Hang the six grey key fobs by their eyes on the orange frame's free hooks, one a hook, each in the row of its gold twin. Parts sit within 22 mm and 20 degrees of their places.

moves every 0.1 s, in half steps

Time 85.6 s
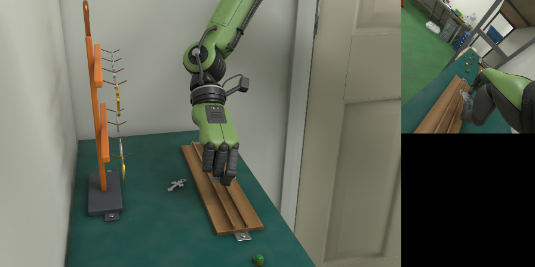C524 R506598421491599488522490403010t518529606i518564608m506544564r490542556e541499478

R474506496500532500500
R473508498498536499500t499502500m500501499r500501500
R470508499498538499500
R470508499498538499500
R472508497498538499500
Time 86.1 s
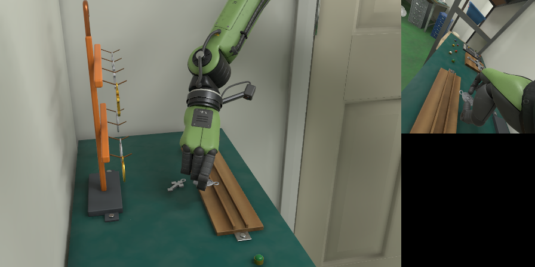C524 R498600421489599491488489401011t518528607i518564608m506545563r490543556e543502481

R472508500497536501500
R472506500496536502500
R474504501496538502500
R476504502496538502500
R476502502496536502500
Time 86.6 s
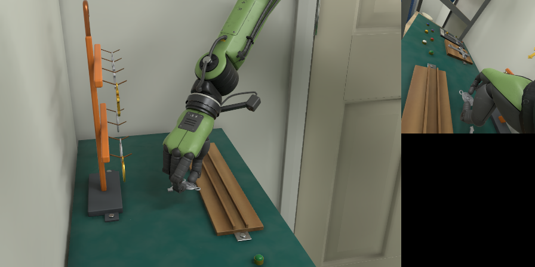C524 R491601421485599492455486412011t518528607i518564608m506545563r490543556e545506483

R476502505496536502500
R476502504495538504500
R478500506495538504500
R480498507495536504500
R481496508495536504500
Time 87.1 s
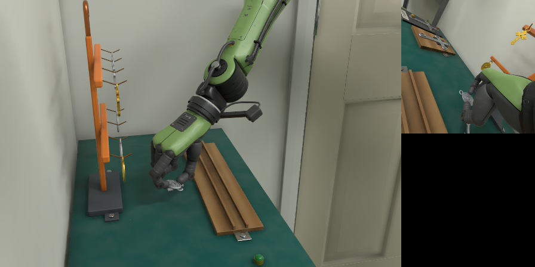C524 R485601423479598494428481433011t518528607i518564608m506545563r490543556e547510485

R484496507492536505500
R486494508492536505500
R488492509492536505500
R487492511491536504500
R489492510490536506500
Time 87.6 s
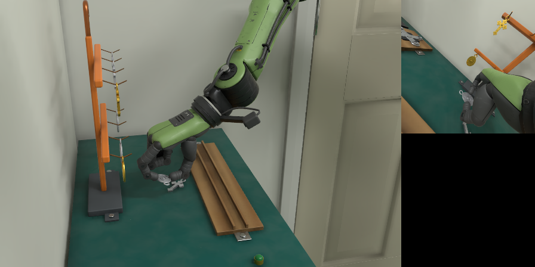C524 R480599426474596494411474463011t518528607i518564608m506545563r490543556e548514486

R491490511488536504500
R491490511488532504500
R496494507493520503500
hold
hold
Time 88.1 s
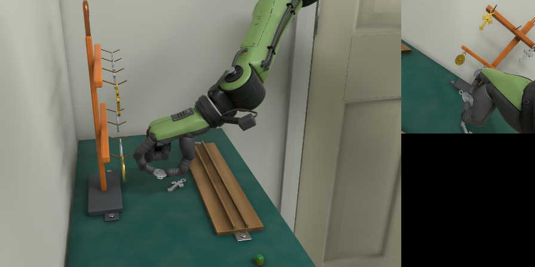C524 R479598427470595494406470482011t518528607i518564608m506545563r490543556e549517486

hold
hold
R497494505495514501500
R494490510488528504500
R493488512485534505500
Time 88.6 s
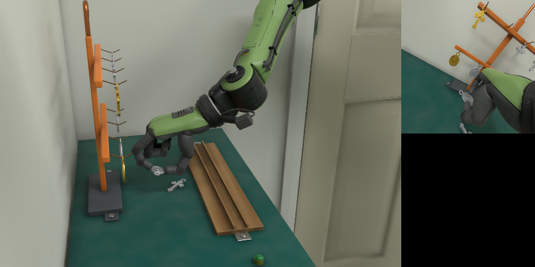C524 R478597429467594492406467496011t518528607i518564608m506545563r490543556e550518486

R495488513484534507500
R496486511484534507500
R495486513484534507500
R495486513481532508500
R495486513481532508500
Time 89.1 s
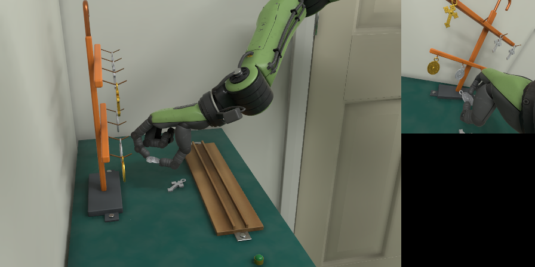C524 R476593432459591489412464531011t518528607i518564608m506545563r490543556e551522486

R496484511481532508500
R497486512483530509500
R496484514482530510500
R496484514480530509500
R497484512480530509500
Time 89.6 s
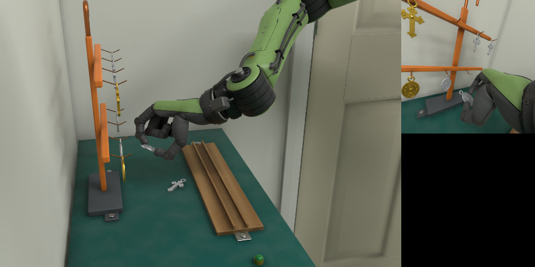C524 R475589436449585487428466560011t518528607i518564608m506545563r490543556e552525484

R497486512479530511500
R498484515479530511500
R498484515481530512500
R499484513481528512500
R499484513480528514500
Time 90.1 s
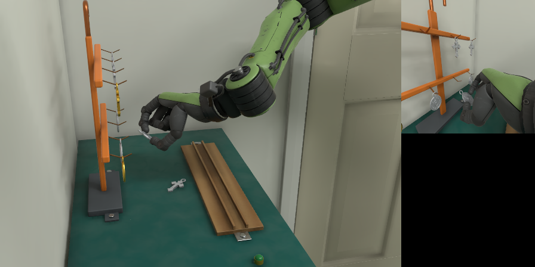C524 R474585439437577487449472581011t518528607i518564608m506545563r490543556e552528482

R499484513480528514500
R497484512480528514500
R496488511481524512500
R493490508484520511500
R484498504488514504500t501503498
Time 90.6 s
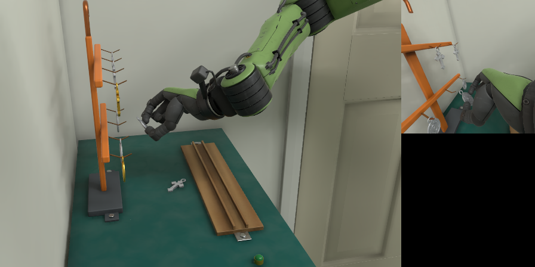C524 R472581442426567490472483595011t518528607i518564608m506545563r490543556e553531480

R475504499493506500500
R483506497497502498500
hold
hold
R500498500
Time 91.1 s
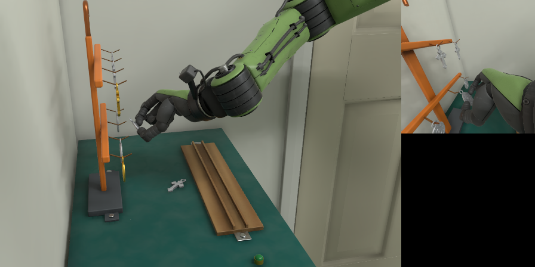C524 R469582442426567490475487596011t519529607i518564608m506545563r490543556e553533477

hold
hold
R493502500
R488504500498498499500
R486506501
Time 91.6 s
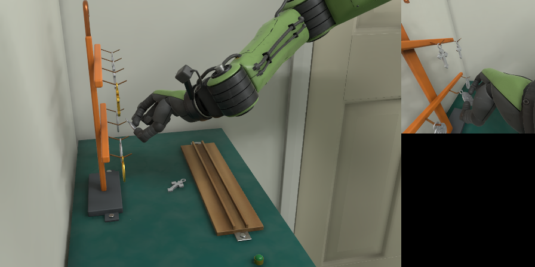C524 R467583442427567489475488596011t519529607i518564608m506545563r490543556e553533477

R486506501498500499500
R488506497497500498500
R489506496
hold
hold
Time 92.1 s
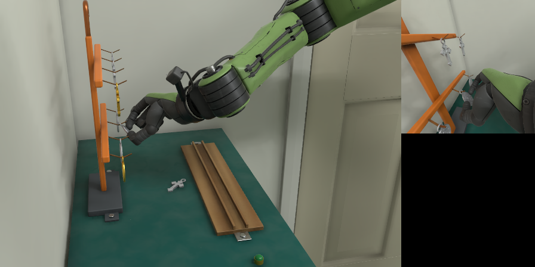C524 R464584441428568488474490596011t519529607i518564608m506545563r490543556e552535475

Rt499502499i501494497
hold
hold
hold
hold
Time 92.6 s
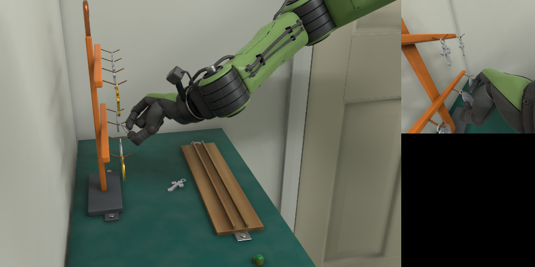C524 R464584441428568488474490596011t518529607i518564608m506545563r490543556e552535475

R500500500501500498500
hold
R500500500500500500500
Rt499501499i500497498
Rt500501500i500499500
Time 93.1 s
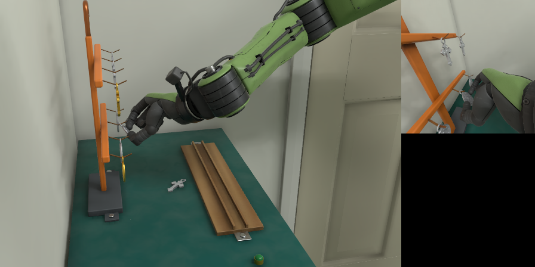C524 R464584442428568488474490596011t518529607i518564608m506545563r490543556e552535475

Rt500498500i500501500
Rt500497501i500503500
Rt500495500i500504499
Rt499494500i499507500m500499502r500499502
Rm500498506r500499505
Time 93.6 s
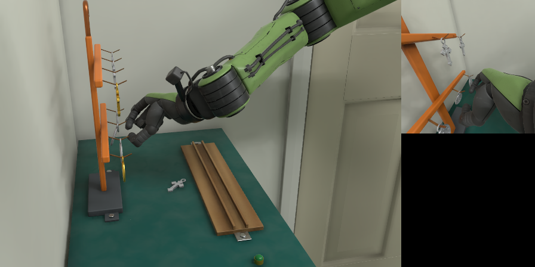C524 R464584442428568488474490596020t518523607i517570608m506545564r490543557e552535475

Rm500498507r500499505
Rt499500500i500501500m500499507r500499505
Rm500500506r500499505
Rr500499504
Rr500499503
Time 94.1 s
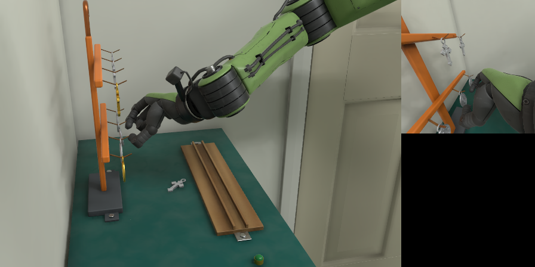C524 R464584442428568488474490596021t517522607i517572608m506543573r490541565e552535475

hold
Rm500500501
hold
hold
R522498502503500502500t500502500i500498500
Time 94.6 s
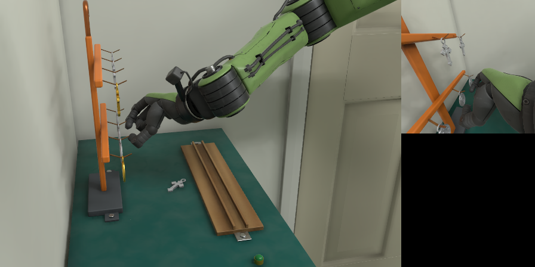C524 R464584442428568488474489596021t517522607i517572608m506543574r490540566e552535475

R541498501506500501500t501505500i501495500
R541504490510494494500i501495500
R533512473514488485500i500495500
R528520461516482477500i500496500
R524522456517480475500t500501500
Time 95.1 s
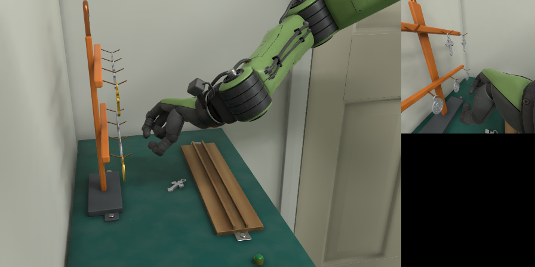C524 R474587436437577490463482591012t518527607i517565608m506543574r490540566e554536476

R524522456517478475500t500502500
R525522454517476475500t500501499
R527522455517476475500t500502499i501497499m500500499r500500499
R525520454516476477500t500502500i500499500m500501500r500500501
R524520456516474477500t500501500i500498499r499500500
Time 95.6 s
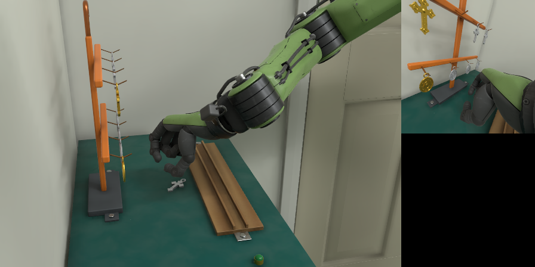C524 R481593425456590492442479579009t517529606i518563608m506543574r490540565e557543471

R524522456516474477500t500501500i499501500m500500501r500500501
R524522456515474479500i500501500
R526520457514472480500
R526520457514472480500
R526520457514472480500
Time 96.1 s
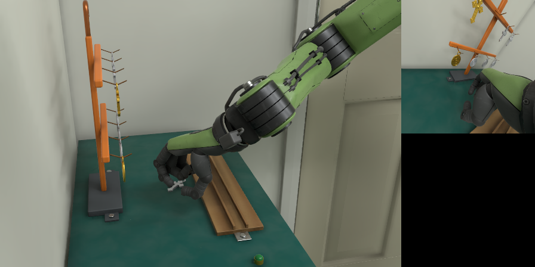C524 R489599413479598497419484556008t517530606i518564608m506543575r490540566e559549464

R525520459513472482500
R522516464511474486500
R516512473509480489500
R513510478508486491500
R507506488503492495500
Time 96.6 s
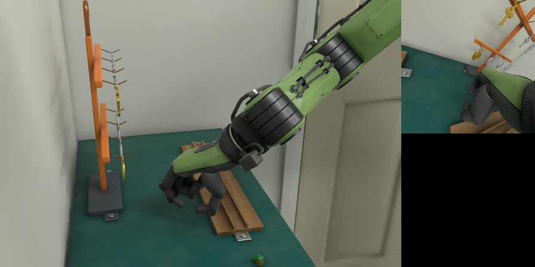C524 R494603405490599503408490539008t517530606i518564608m506543575r490540566e562553458

R503502495
R501500498500500500500
hold
hold
R500500500
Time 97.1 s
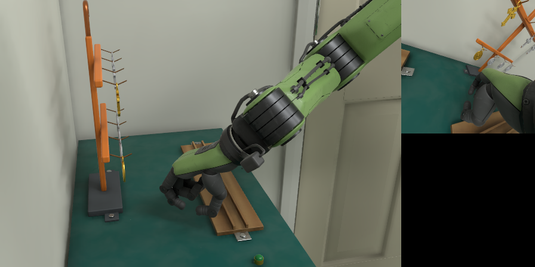C524 R494603405490599503408490538008t517530606i518564608m506543575r490540566e562553457

B500500496
B500500483
B500500464
R500500504 B500500449
B500500444
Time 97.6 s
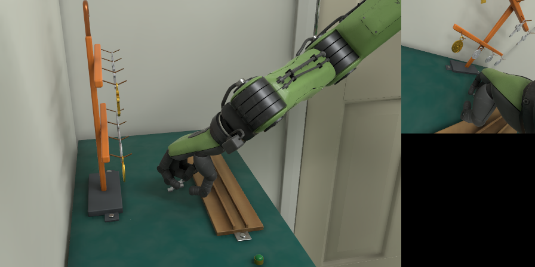C524 R491603425491599505413490548008t517530606i518564608m506543575r490540566e564553467

B500500448
B500500462
B500500481
hold
R499498496
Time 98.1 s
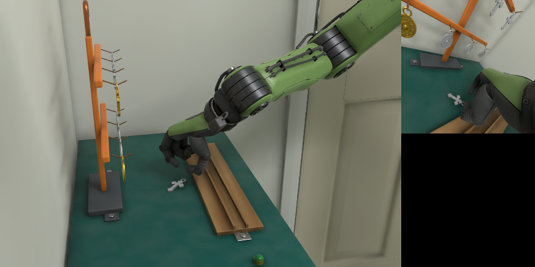C524 R490603442491599505418490556008t517530606i518564608m506543575r490540566e567553479

hold
hold
hold
hold
hold
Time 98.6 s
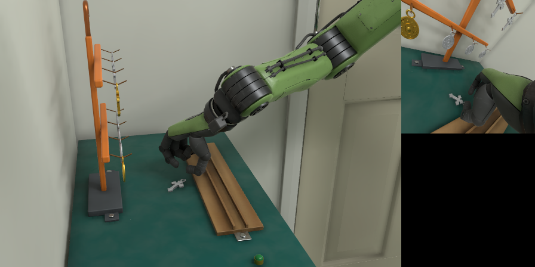C524 R490603441491599505418490556008t517530606i518564608m506543575r490540566e567553478

hold
R489506490499498497500
R480512478498498495500
R479516476496496494500
R482518479495496496500
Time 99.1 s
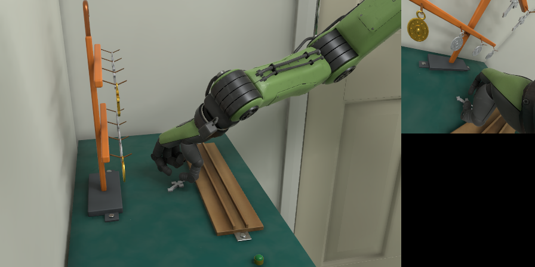C524 R486606437494600503416494555008t517530606i518564608m506543575r490540566e566554473

R491520489
R497520497496498499500
R500518500
R500514500
R500508500
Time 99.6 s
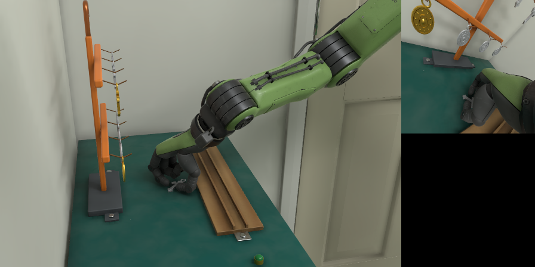C524 R485610436496600500416496554008t517530606i518564608m506543575r490540566e566555470

hold
hold
hold
hold
hold
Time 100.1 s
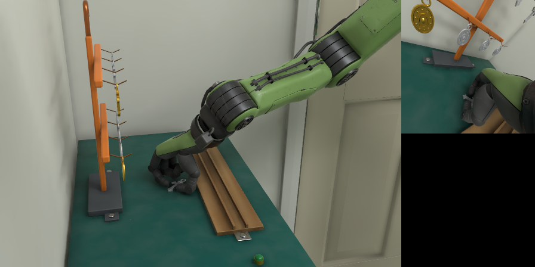C524 R485611436496600500416496554008t517530606i518564608m506543575r490540566e566555470

hold
hold
hold
hold
hold
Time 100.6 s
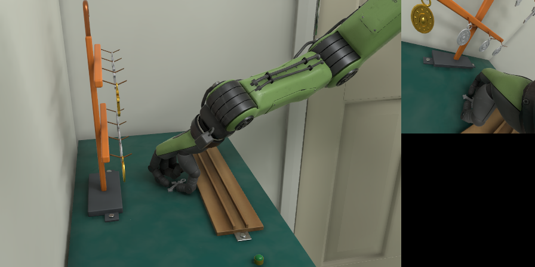C524 R485610436496600500416496554008t517530606i518564608m506543575r490540566e566555470

hold
hold
hold
Rt500505500i500495500
hold
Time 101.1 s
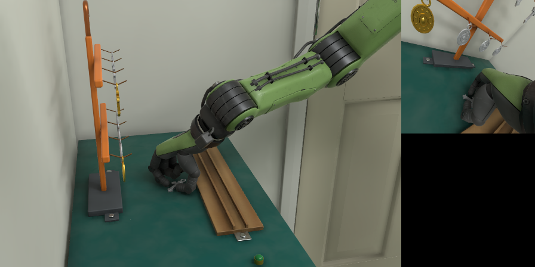C524 R485610436496600500416496554005t517532606i518562608m506543575r490540566e566555470

Ri500495500
Ri501495500
Rt500501500i501495500
Rt500499500i500499500
Rt500500499i500498498m500500499r500500499
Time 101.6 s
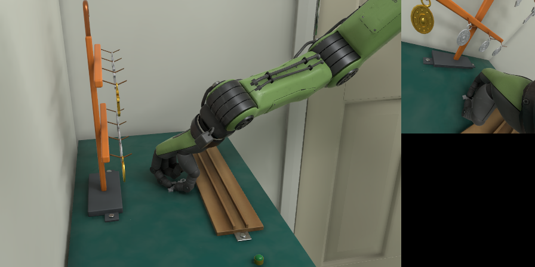C524 R485610436496600500416496554001t517534607i519557608m506543575r490540566e566555470

R500504500501500498500t500502498i500497498m500500497r500500497
hold
R502504501t501504498i501495498m500500497r500500497
Rt501505498i501494498m500500497r500500497
Ri501494497m500500497
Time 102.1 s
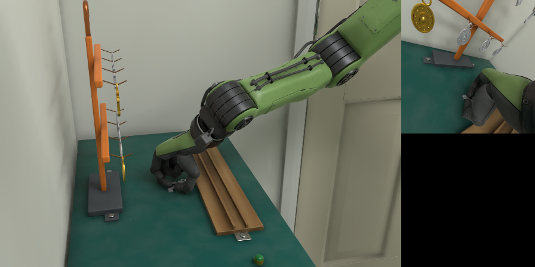C524 R485611436496600501416496554001t518534606i519557608m506543570r490540562e566555470

Rt501506498i501493497m500500497r500500497
hold
Rm500500497r500501497
hold
hold
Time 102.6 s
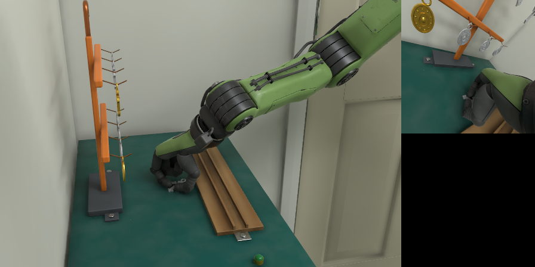C524 R485611436496600501416496554001t517534606i518557608m506543566r490541558e566555470

Rm500500497r500501498
hold
hold
Rm500501499r499501499
hold
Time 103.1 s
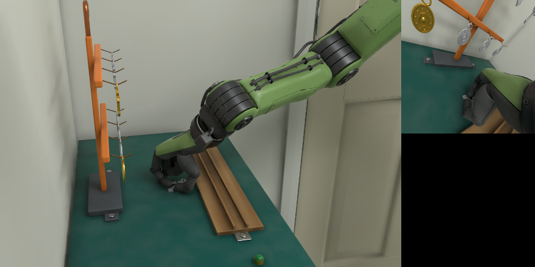C524 R485611436496600501416496554001t517534606i518557608m506544563r490542556e566555470

hold
hold
R500498500
R502496501
R500486500501502503500
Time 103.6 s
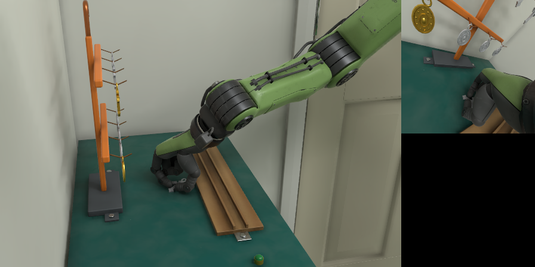C524 R486610436496600501416496554002t518534607i519556608m506544563r489543556e566555470

R499476502
R500468500503500503500
R502470501504500501500
R500480500
hold
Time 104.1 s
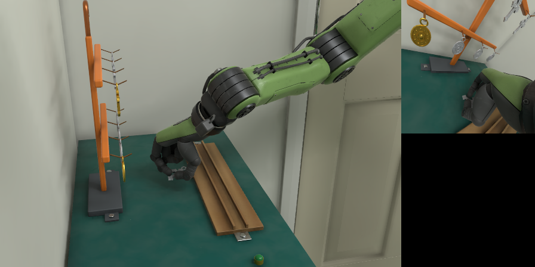C524 R485604436495600503416494554002t518534607i519556608m506544563r489543556e565553472

hold
hold
hold
hold
hold
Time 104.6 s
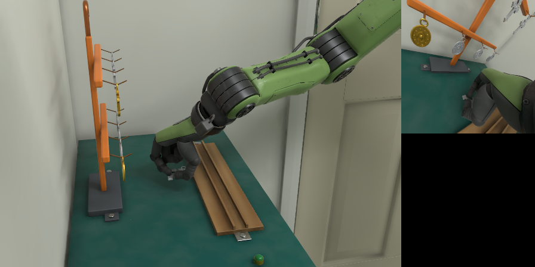C524 R485604436495600503416494554002t518534607i519556608m506544563r489543556e565553471

hold
hold
hold
hold
R508494501500506500500
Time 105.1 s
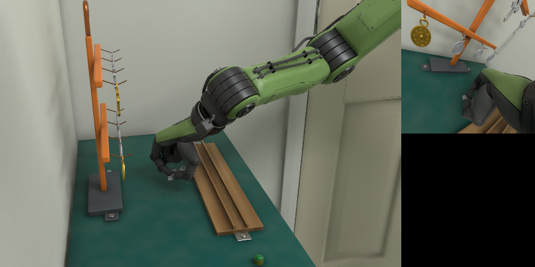C524 R486604436495600503417494555002t518534607i519556608m506544563r489543556e565553471

R514490503500510500500
R520490505500514500500
R522494503499516497500
R524496504499518497500
R526494505498520499500
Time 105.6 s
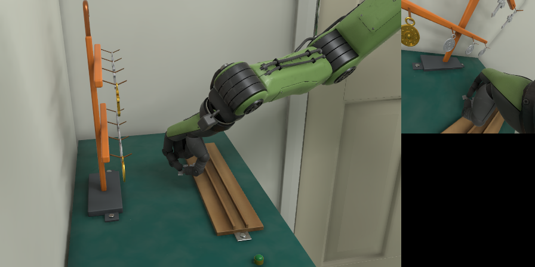C524 R491602437496600503425495566002t518534607i519556608m506544563r489543556e565554472

R530494506498522499500t500507496
R532494505498524499500
R532494505497526501500
R530496504497526501500
R528498505497524501500
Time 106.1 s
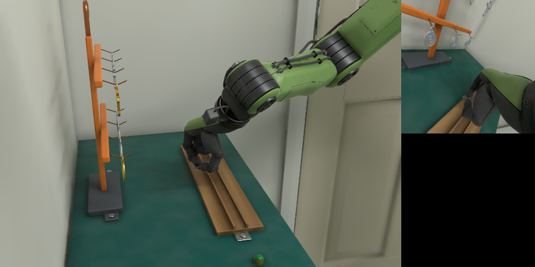C524 R499600439495600501443496582001t517534607i518556608m506544563r489543556e567555472

R524498504497522501500
R522498503499518502500
R520500505499516502500
R516508503497514501500
R510516501497510501500
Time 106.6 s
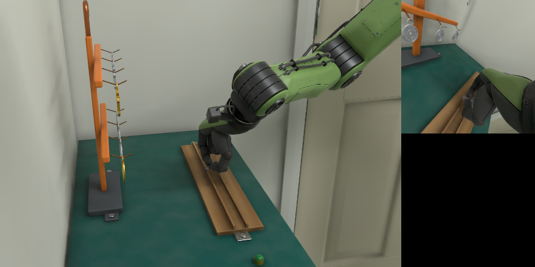C524 R504601440494600500456497590001t517534607i518556608m506544563r489543556e569557472

R504520501498506499500
R502522501498502499500
R501520498498500499500
R500514500
R500506500
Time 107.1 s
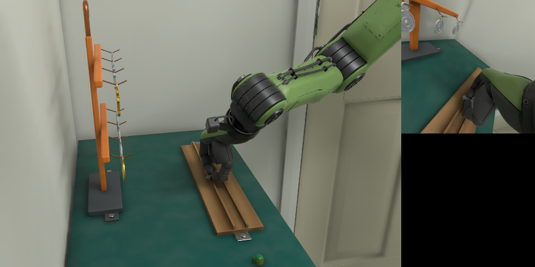C524 R505606440494600499458499591001t517534607i518556608m506544563r489543556e570558471

hold
hold
hold
hold
Rt500504498i500497499
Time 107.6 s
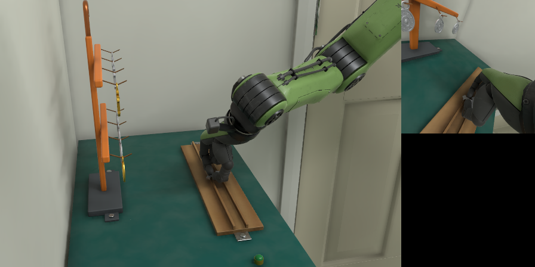C524 R505606440494600499458499591001t517534607i518556608m506544563r489543556e570558471

Rt499500500i500499500
Rt500498500i500502500
Rt501496501i500503500
Rt500495500i499506500m500500501
Rt500497500i499506500m500499505r500498505
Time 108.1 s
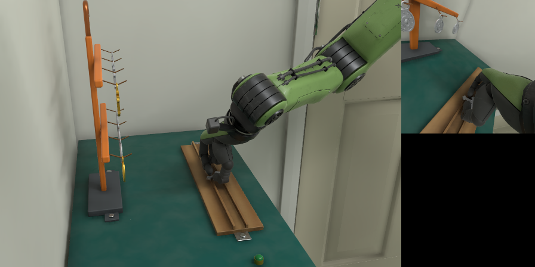C524 R505606440494600499458499591008t517530607i518561608m506544564r489543556e570558471

Rt500499499m500498507r501497506
Rm500499507r501497507
R500498500m500500506r501499506
R500494500m500501504r500500504
R501484498m500500502
